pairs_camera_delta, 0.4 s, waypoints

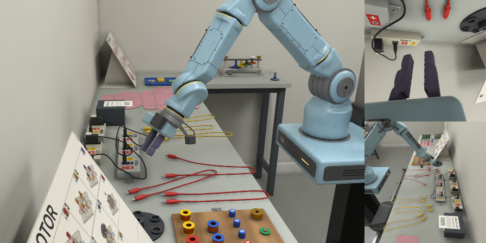R -86 77 991, -55 83 -6, 61 35 -71, 18. Base. Camera 511, 2 -94 -33

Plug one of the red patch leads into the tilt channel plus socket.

position x=+4 y=+49 z=+3 rotation rx=-3.4 ry=+3.9 rz=-1.5 | base forward=+0 left=+1 turn_left=+0.0
